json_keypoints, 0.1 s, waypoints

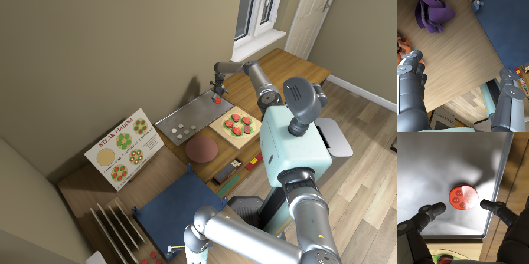R 255 -796 31, -2 0 -100, -69 -73 1, 56, tips 0 -38 134, 23 102 129, 0 36 136, -23 102 129. L 451 367 295, 0 0 -100, 0 -100 0, 126, tips 0 76 145, 23 -74 147, 0 -74 147, -23 -74 147. Base. Camera 457 542 1216, -2 -64 -77, -100 3 1
{"right": {"points": [256.9, -795.6, 150.8, 281.0, -768.2, 30.4, 229.2, -823.2, 31.2], "thumb": [0.0, -37.5, 134.0], "index": [23.0, 102.5, 128.9], "middle": [0.0, 35.7, 136.2], "ring": [-23.0, 102.3, 128.8]}, "left": {"points": [451.4, 366.6, 415.5, 451.2, 293.6, 295.4, 451.1, 439.7, 295.5], "thumb": [0.0, 75.7, 144.9], "index": [23.0, -74.1, 146.5], "middle": [0.0, -74.1, 146.5], "ring": [-23.0, -74.1, 146.5]}, "base": [0.0, 0.0, 0.000]}

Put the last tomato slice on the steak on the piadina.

{"right": {"points": [256.3, -795.0, 146.4, 280.2, -768.9, 25.9, 229.2, -822.9, 26.9], "thumb": [0.0, -37.7, 134.0], "index": [23.0, 102.5, 128.8], "middle": [0.0, 35.7, 136.3], "ring": [-23.0, 101.9, 129.2]}, "left": {"points": [450.4, 367.3, 415.6, 450.4, 294.2, 295.7, 450.2, 440.3, 295.6]}, "base": [0.3, 0.3, 0.000]}
